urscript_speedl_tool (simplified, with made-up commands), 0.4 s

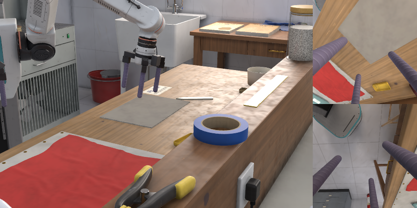R -572 486 1390, 0 100 0, 96 0 27, 116. L -63 476 1522, -17 99 -4, 83 16 53, 116. Camera 590, 0 33 94, 100 1 0

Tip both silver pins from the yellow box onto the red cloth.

right: speedl(in_tool([0.000, 0.000, 0.000, 0.00, 0.00, 0.00]), a=5)
right: rq_move(0)
left: speedl(in_tool([-0.116, 0.019, -0.012, 0.36, 0.05, -0.60]), a=5)
left: rq_move(0)
